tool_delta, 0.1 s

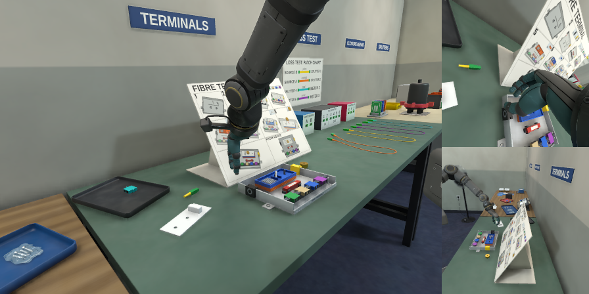R 26 210 564, -1 100 0, -4 0 100, 21, tips 13 23 104, 20 57 105, 6 56 104. Base. Camera 292, -1 27 96, 100 5 0

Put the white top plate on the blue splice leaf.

R540478500499499525501t500498501i500501501m500502501 B500500500
